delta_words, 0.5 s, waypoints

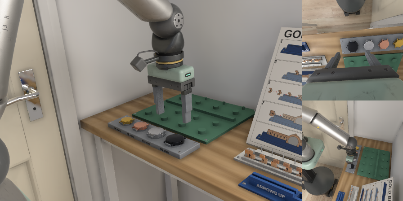R 25 317 740, 0 100 0, -67 0 74, 80. Camera 404, -3 35 94, 100 9 0

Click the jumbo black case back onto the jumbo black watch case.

R up 31 tipaway 0
